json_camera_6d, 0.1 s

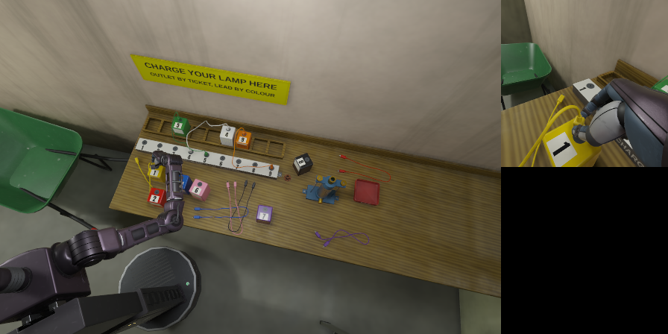R -475 -16 1368, -50 51 69, -39 -85 35, 2, tips 12 29 104, 13 49 105, 5 38 52, -8 36 47, -18 35 43. Base. Camera 1387, -1 -37 -93
{"arm": {"position": [-0.475, -0.016, 1.368], "rotation": [-0.770, 0.097, -0.631, -0.390, -0.853, 0.346], "gripper": 0.002, "thumb": [0.012, 0.029, 0.104], "index": [0.013, 0.049, 0.105], "middle": [0.005, 0.038, 0.052], "ring": [-0.008, 0.036, 0.047], "little": [-0.018, 0.035, 0.043]}, "base": [0.000, 0.000, 0.000]}

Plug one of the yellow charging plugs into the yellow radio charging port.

{"arm": {"position": [-0.474, -0.014, 1.371], "rotation": [-0.771, 0.098, -0.629, -0.390, -0.853, 0.346], "gripper": 0.000, "thumb": [0.015, 0.048, 0.096], "index": [0.017, 0.030, 0.097], "middle": [0.005, 0.038, 0.052], "ring": [-0.008, 0.035, 0.047], "little": [-0.018, 0.035, 0.043]}, "base": [0.000, 0.000, 0.000]}
